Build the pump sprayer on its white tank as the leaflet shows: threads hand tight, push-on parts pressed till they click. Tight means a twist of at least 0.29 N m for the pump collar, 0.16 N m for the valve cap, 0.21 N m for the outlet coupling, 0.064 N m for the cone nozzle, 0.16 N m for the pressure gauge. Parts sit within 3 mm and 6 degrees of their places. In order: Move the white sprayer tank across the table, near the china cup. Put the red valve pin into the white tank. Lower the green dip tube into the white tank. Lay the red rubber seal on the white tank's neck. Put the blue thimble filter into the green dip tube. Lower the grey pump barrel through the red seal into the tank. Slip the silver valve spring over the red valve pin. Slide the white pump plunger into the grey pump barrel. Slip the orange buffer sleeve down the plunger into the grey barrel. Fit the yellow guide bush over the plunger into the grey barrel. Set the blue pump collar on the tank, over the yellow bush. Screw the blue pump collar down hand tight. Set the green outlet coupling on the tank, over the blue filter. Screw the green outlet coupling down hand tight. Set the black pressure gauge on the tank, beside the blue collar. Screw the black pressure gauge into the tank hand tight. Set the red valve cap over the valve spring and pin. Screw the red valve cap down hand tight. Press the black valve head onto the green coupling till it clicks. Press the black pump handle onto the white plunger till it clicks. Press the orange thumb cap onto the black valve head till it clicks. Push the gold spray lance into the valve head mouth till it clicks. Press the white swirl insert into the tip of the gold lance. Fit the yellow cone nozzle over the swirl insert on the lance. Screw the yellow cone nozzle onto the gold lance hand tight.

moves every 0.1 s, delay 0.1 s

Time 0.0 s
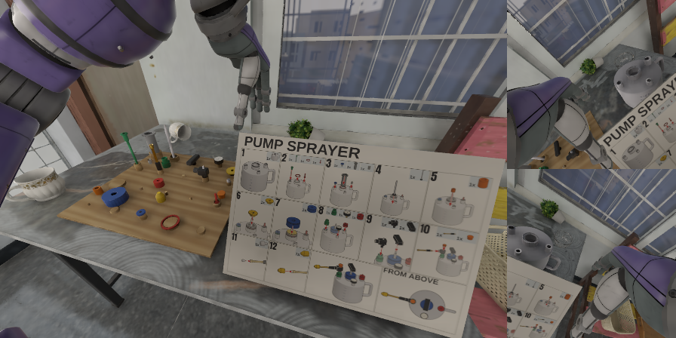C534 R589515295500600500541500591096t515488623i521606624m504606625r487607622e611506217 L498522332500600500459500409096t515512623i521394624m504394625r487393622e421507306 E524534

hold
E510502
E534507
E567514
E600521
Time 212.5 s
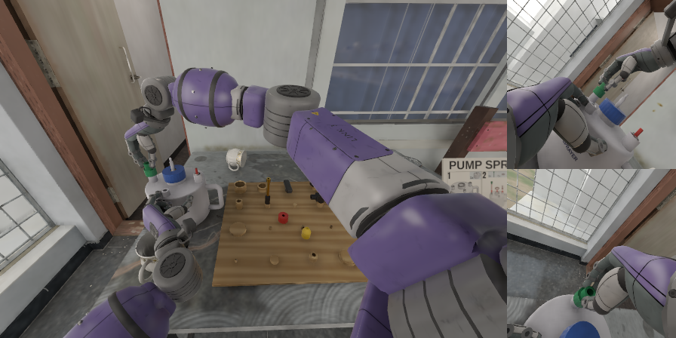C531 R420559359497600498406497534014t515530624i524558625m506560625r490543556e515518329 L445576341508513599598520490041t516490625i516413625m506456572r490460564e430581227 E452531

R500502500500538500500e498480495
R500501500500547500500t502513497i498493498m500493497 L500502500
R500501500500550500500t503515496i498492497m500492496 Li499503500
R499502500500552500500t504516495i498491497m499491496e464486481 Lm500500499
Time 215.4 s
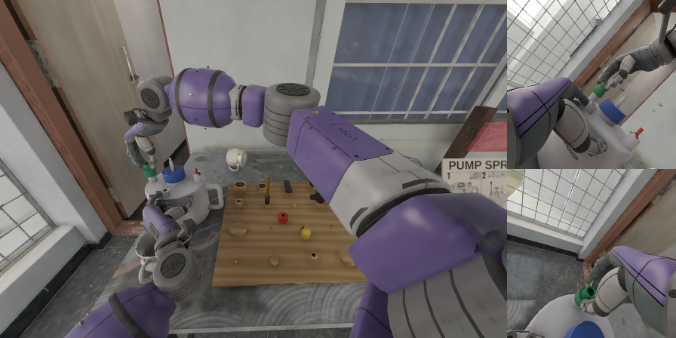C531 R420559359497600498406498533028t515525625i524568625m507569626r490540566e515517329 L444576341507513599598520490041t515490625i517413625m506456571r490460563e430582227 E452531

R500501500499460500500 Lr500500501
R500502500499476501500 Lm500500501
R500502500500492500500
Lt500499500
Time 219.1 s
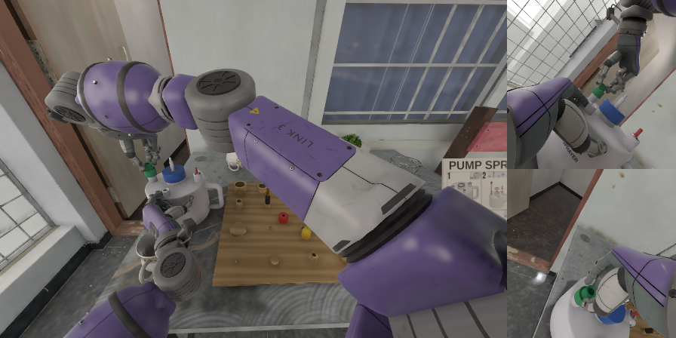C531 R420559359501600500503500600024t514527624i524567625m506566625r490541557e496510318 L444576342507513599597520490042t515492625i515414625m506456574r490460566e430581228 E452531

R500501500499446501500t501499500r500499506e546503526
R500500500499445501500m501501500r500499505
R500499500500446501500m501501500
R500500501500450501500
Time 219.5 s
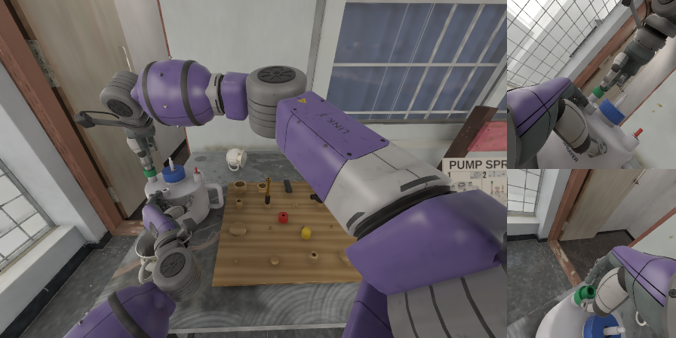C531 R420559359501600500438501579027t515526624i524568625m506568625r490540564e510512326 L444575341507513599597520490042t515492625i515414625m506456574r490460566e430581228 E452531

R500501501499453501500
R499501501499456501500
R499501501499456500500
R500501500500467500500
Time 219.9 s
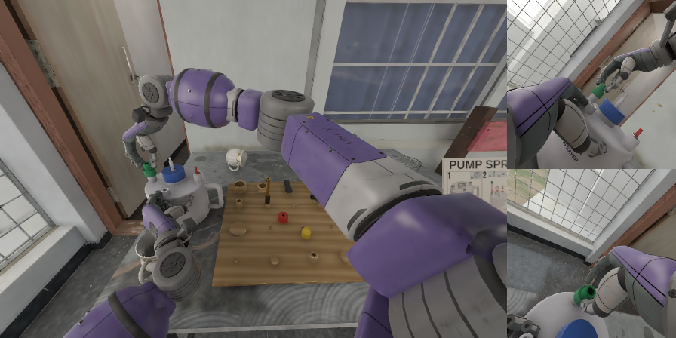C531 R420559359501600500401501510027t515526624i524568625m507568625r490540565e508522328 L444575341507513599597520490042t515492625i515414625m506456574r490460566e430581228 E452531

R500501500500484501500
R500500501500496500500
hold
R499500500500500500500r500500501
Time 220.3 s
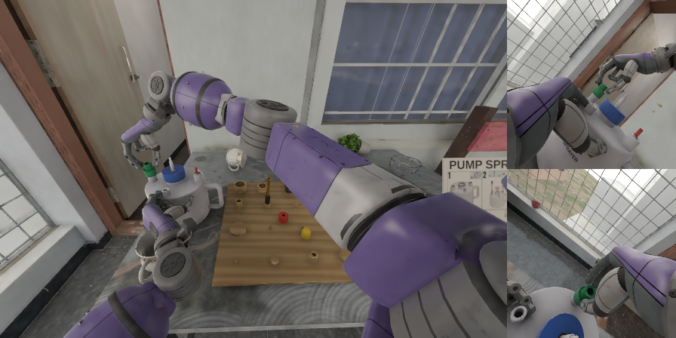C531 R420559359500600500401500487027t515526624i524568625m507568625r490540565e504523326 L444575341507513599597520490042t515492625i515415625m506456574r490460566e430581228 E452531

hold
Rt500504500i500496500m500495500
hold
Ri499496500m500495500
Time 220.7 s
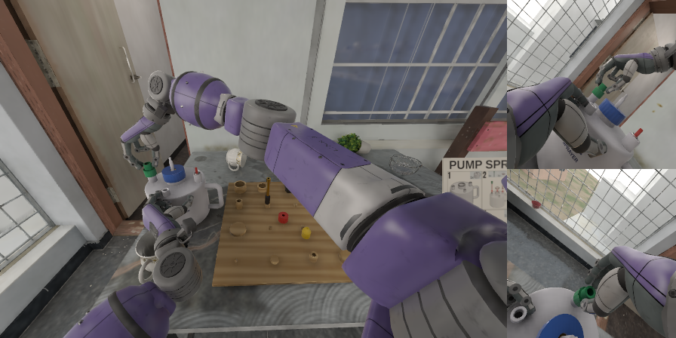C531 R420559359500600500401500487022t515528624i524565625m507565625r490540566e504523326 L444575341507513599597520490042t515492625i515415625m506456574r490460566e430581228 E452531

Rt500498500i499496500m500496500
Rt500501500i499500500m500499500r500500499
Rt501507498i500498499m500498498r500501498
R500501501500510500500t501515496i499495498m499495497r500500497e513493504
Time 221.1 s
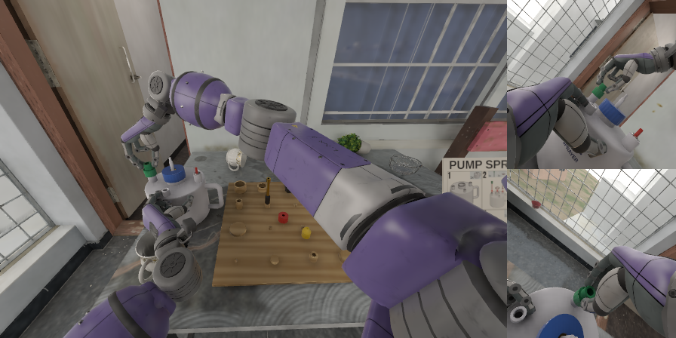C531 R420559359500600500401500487019t515528624i523563625m507562625r490540566e504523326 L444575341507513599597520490042t515492625i515415625m506456574r490460566e430581228 E452531

R500501501500529500500t501514496r500500497
R500500500500541500500t501514497i499495499m500495499r500500497
R499500500500544500500t502514496i499494498r500500497
R499500500500546500500t503514496i499493498m500494498r500500497
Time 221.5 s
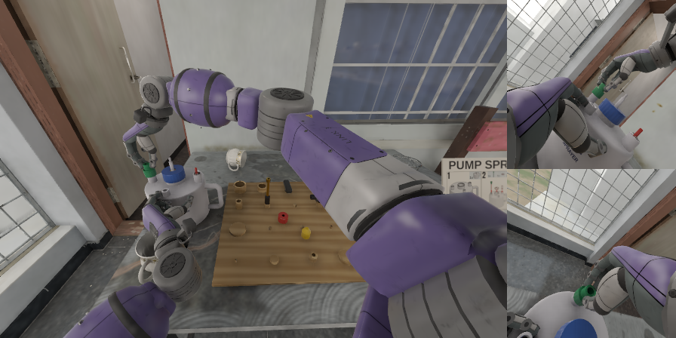C531 R420559359501600500408501540014t514531624i523561625m506561624r490540562e513517329 L444575341507513599597520490042t515492625i515414625m506456574r490460566e430581228 E452531

R499500500500547500500t503515495m499493497r500500497
R499500500500550500500r500501497e477483487
R499500500500552500500
R499500500501555500500
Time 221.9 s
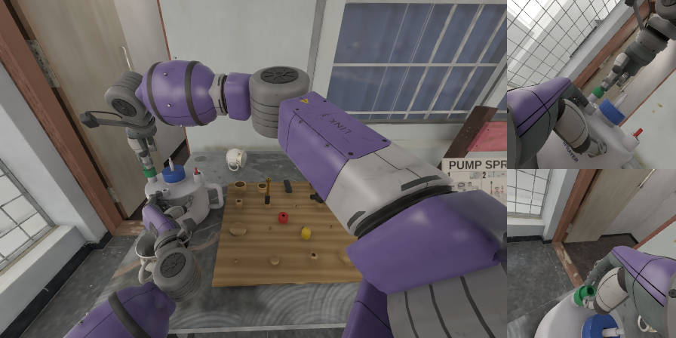C531 R420559359500600499451501587014t513532623i523561624m506560624r490541558e509511326 L444575341507513599597520490042t515492625i515414625m506456574r490460566e430581228 E452531

R499500501501552500500t504515496i499493498m500493498r500501498e452499472
R500500501500547499500
R500500500500534499500
R500501499500515499500
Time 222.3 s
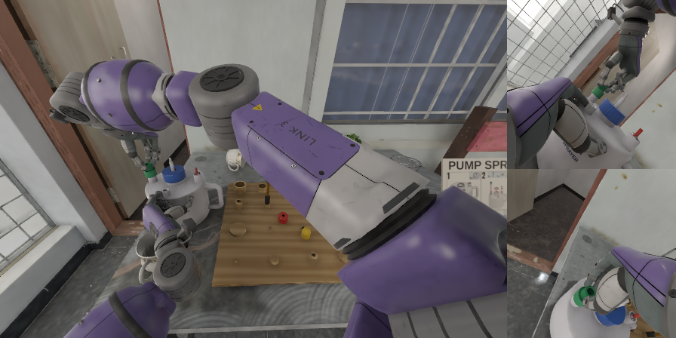C531 R420559359500600500525500597014t513531624i523560625m506560625r490542556e487512312 L444576342507513599597520490042t515492625i515415625m506456574r490460566e430581228 E452531

R500501499
hold
hold
hold
R500501500500501500500t503511497i499495499m500495498r500501500
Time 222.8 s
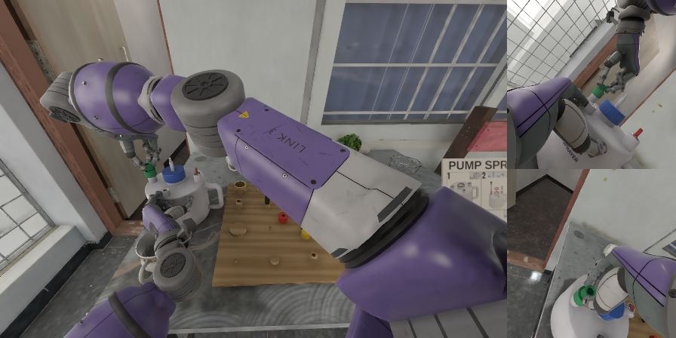C531 R420559359500600500528500596014t514532624i523561625m506560625r490542556e485513311 L444576342507513599597520490042t515492625i515415625m506456574r490460566e430581228 E452531

Rt501503499i500498499m500499499r500501500
Rt500499500i500501500m500501500r500499500
R499501500500499500500t500498500m500501500r500499500
Rt500498500i500502500m500502500
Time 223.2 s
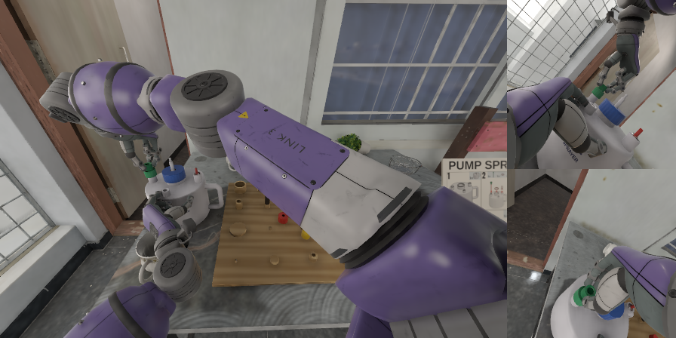C531 R420559359500600500529500596016t514531624i524562625m506561625r490543556e485513311 L444576342507513599597520490042t515492625i515415625m506456574r490460566e430581228 E452531

R500500501499497500500t500498500i500502500m500502500
R500500501499481500500t500496500i500505500m500506500r500500502
R500500501500462500500t501497500r500499505e543488528
R501500501500451501500r500499506 Li497505499
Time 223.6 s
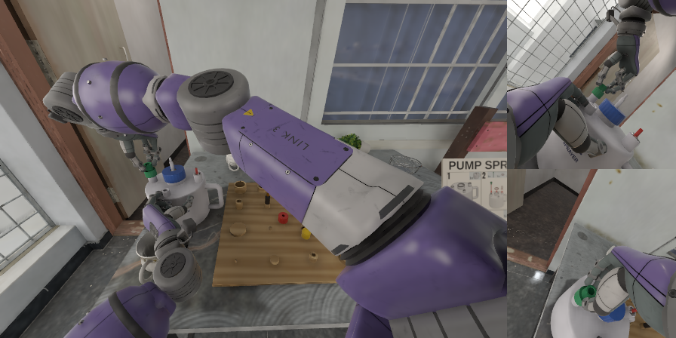C531 R420560359501600500517500599022t514528624i524565625m506565625r490542556e489512314 L444576342507513599597520490042t515492625i515415625m506456574r490460566e430581228 E452531

R501500500499448501500r500499506e547500527
R500499500499447500500m501500500r500499505
R500500500500447500500e532513517
R500501501500450501500r500500502
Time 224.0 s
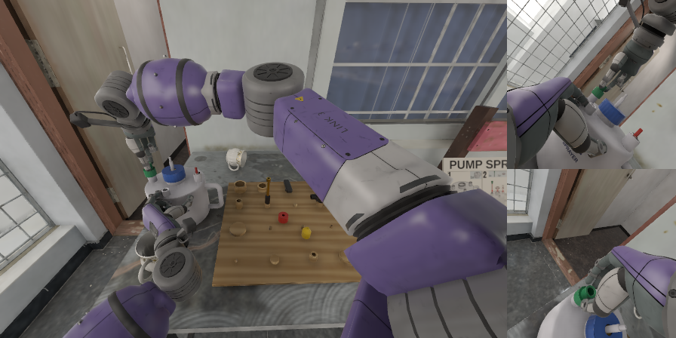C531 R420559359501600500444501583027t515526624i524568625m506568625r490540564e508511325 L444575341507513599597520490042t515492625i515414625m506456574r490460566e430581228 E452531

R500500501499453501500
R500501502499454501500
R500501501499456501500 Li498506500
R500501501500461500500
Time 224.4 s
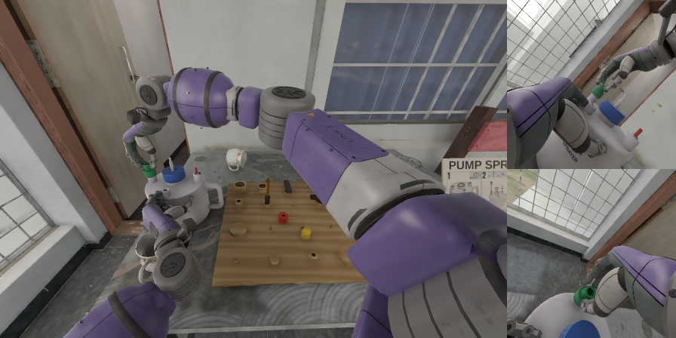C531 R420559359501600500403501524027t515526624i524568625m507568625r490540566e512519329 L444575342507513599597520490042t515492625i515414625m506456574r490460566e430581228 E452531

R500501500500477500500
hold
R500500501500499500500 Li498505500
hold
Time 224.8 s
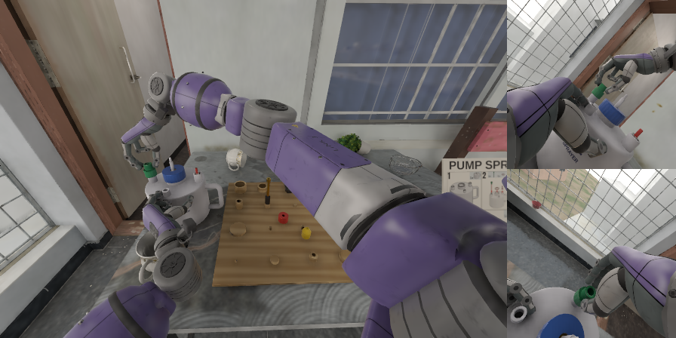C531 R420559359500600500401500487027t515526624i524568625m507568625r490540566e505523326 L444575342507513599597520490042t515492625i515415625m506456574r490460566e430581228 E452531

hold
hold
Ri500501500
Rt500504500i500496500m500496500
hold
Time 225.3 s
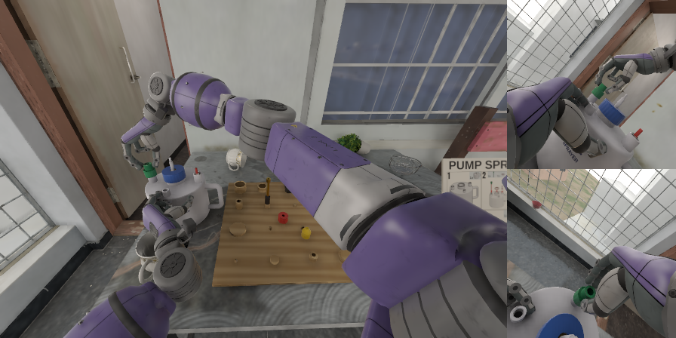C531 R420559359500600500401500487026t515527624i524567625m507567625r490540566e504523326 L444575341507513599597520490042t515492625i515415625m506456574r490460566e430581228 E452531

Rm500496500
Rt500501500i500496500m500496500
Rt500499500i500501500m499500500
R499501500500503500500t501504499i500499499m500499499r500500499
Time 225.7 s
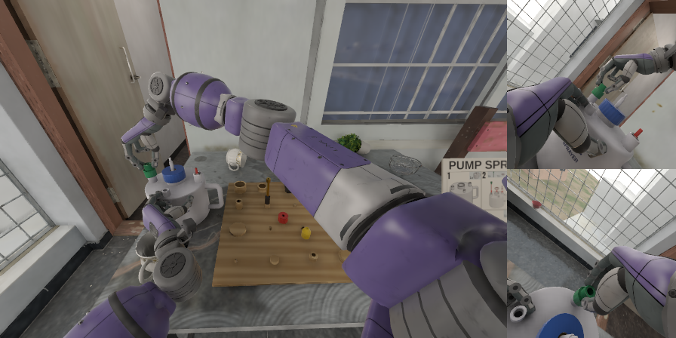C531 R420559359500600500401500487019t515529624i524563625m507563625r490540566e504523326 L444575341507513599597520490042t515492625i515415625m506456574r490460566e430581228 E452531

R499501500500519500500t501510498i499497499m500497499r500500497
R500500501500537500500t502517495i499492498m500493497 Li499505500
R500500500500544500500r500500497
R499500499500544500500t503515495i499493498m499495498r500500497 Li499505500
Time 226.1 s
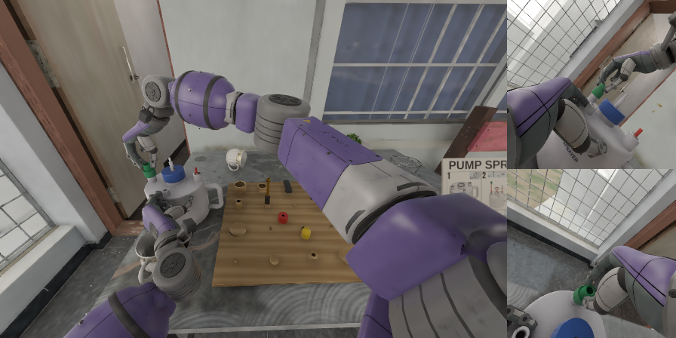C531 R420560359501600500405501532014t513532623i524562625m506560624r490540563e513520329 L444576341507513599597520490042t515492625i515414625m506456574r490460566e430582227 E452531

R499500499500547501500i499493498
R499500500500551501500r500500497e483480490
R498500500500553500500t505514496
R498500501500554499500r500501497 Li498505500
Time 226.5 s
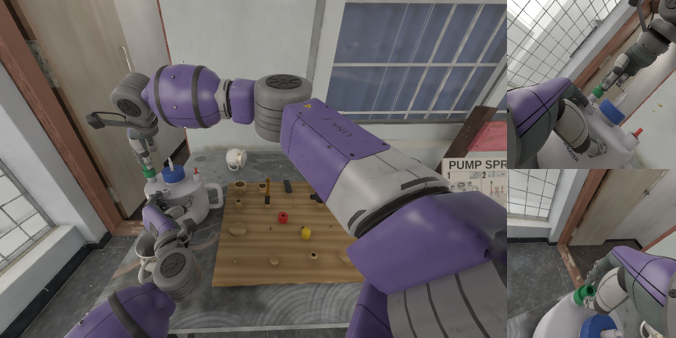C531 R420560359500600499444501583014t513532623i524561625m505560624r490540560e511514327 L444575341507513599597520490042t515492625i516414626m506456574r490460566e430581228 E452531

R499500501500553499500
R499500500501548499500
R499500500501541499500t506516495r500501499
R499500500500524499500 Li497505500
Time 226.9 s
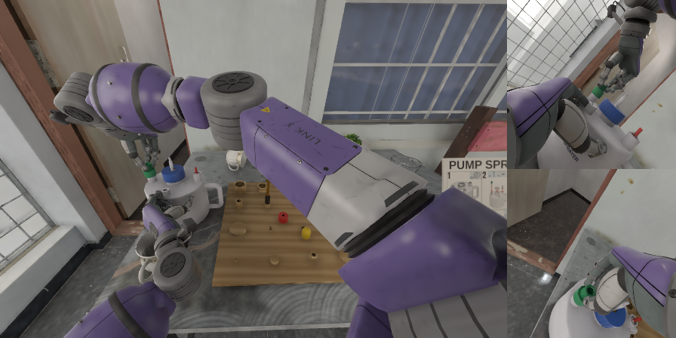C531 R420560359500600500516500599014t513531624i524561625m505560624r490541557e492513317 L444575342507513599597520490042t515492625i515414626m506456574r490460566e430581228 E452531

R500500500
R500500500500501500500i498493498r499501499
Li498506499
hold
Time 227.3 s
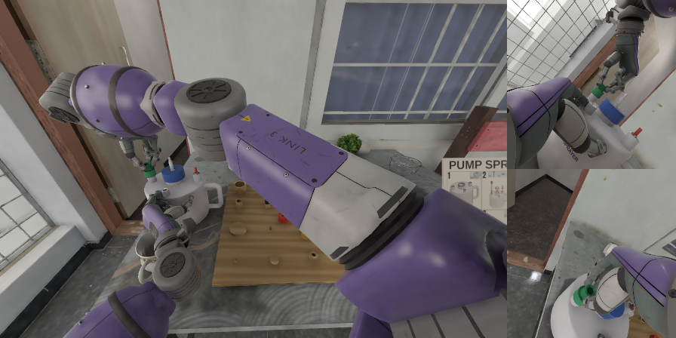C531 R420560359500600500529500596014t513532623i523562625m505560624r489543556e485515312 L444575342507513599597520490042t515492625i515414626m506456574r490460566e430581228 E452531

Rt504511497i499494498m500497499
Rt501503500i500498500m500499500
Rt500499500i500501500m500501500
Rt500499500i500502500m500501500 Li498507500
Rt501499500i500502500m500502500
Rt501498500i500503500m500503500
R500500500500496500500t501497500i500503500m500504500e505495503
R500500501500479500500e525488517
